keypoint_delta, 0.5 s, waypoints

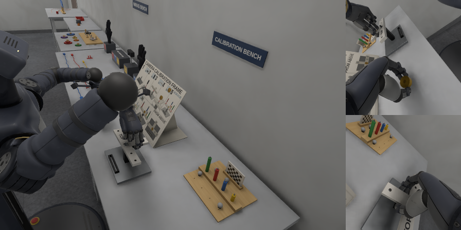R -108 582 658, -2 100 -2, 52 0 -86, 35, tips 15 20 124, 24 71 126, 6 71 126, -10 43 56, -22 42 51. L -297 637 870, 0 100 0, -57 0 82, 24, tips 15 -25 124, 23 -65 125, 6 -64 125, -10 -42 57, -22 -41 52. Base. Camera 683, 4 55 83, 100 -8 0

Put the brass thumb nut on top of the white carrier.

R504483498498500505504499497t500498500i500504500m500504500r500496508l501496507 L549429427502499482498499521t501485496i499509497m500506498r499498499l500499499 B500500500
